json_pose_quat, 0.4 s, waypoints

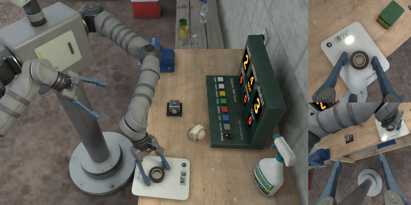R 400 -25 1120, 35 53 -77, 57 -78 -28, 124. L 704 -37 919, 43 -6 -90, -12 -99 0, 84. Camera 1023 -298 1843, -48 43 -77, 72 69 -6
{"right": {"position": [0.400, -0.025, 1.120], "rotation": [0.223, -0.907, -0.249, -0.256], "gripper": 0.124}, "left": {"position": [0.704, -0.037, 0.919], "rotation": [0.014, 0.973, -0.060, 0.224], "gripper": 0.084}}

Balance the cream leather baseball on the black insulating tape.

{"left": {"position": [0.704, -0.035, 0.936], "gripper": 0.092}}
